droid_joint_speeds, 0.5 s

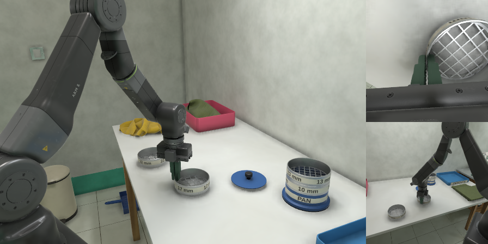R joints -8 50 91 0 39 -11, 548 4 33, -1 0 -100, 33 -94 0, 3. Torso joints 475. Base. Camera -54 -565 520, 71 62 -33, 64 -76 -5

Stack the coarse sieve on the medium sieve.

[0.17, -0.24, -0.18, 0.00, 0.42, -0.17, 1.00, 0.000, 0.000, 0.000, 0.000]
